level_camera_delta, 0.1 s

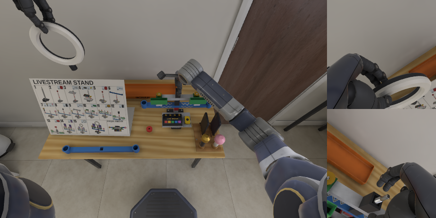R 77 549 505, 0 100 0, -2 0 100, 50, tips 15 14 124, 24 79 126, 6 79 125, -10 41 66, -21 39 59. L -362 225 469, 0 100 0, 1 0 -100, 16, tips 15 -30 125, 24 -61 126, 6 -62 125, -10 -43 56, -22 -42 51. Base. Head 0 55. Camera 803, 0 82 57, 100 0 0

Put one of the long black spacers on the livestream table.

R500512500500500500491t500504500i500495500m500495500l500500500 L500500500500500500485t504471489i497518493m500511495r500501500l501500500 B500500500
